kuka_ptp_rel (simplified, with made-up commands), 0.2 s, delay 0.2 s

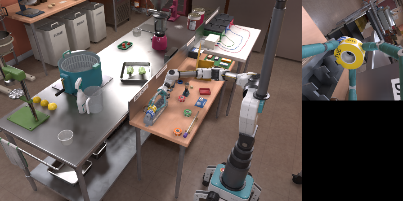R joints 72 34 -69 75 139 -55 -17, 677 61 112, -1 96 -27, 87 14 48, 53, tips 0 -36 199, 23 13 199, -33 18 199. Torso joints 277. Base. Camera -4 1309 1318, 38 -68 -63, -87 -49 1

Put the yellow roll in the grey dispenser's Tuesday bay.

PTP_REL {A1 -0.43, A2 -0.35, A3 0.25, A4 -0.66, A5 -0.18, A6 -0.27, A7 -0.47}
GRIP(38.8)
SET_thumb({thumb_x 0.0, thumb_y -9.2, thumb_z 1.0})
SET_index({index_x 11.4, index_y 6.1, index_z 3.3})
SET_middle({middle_x -12.6, middle_y 8.3, middle_z 3.0})
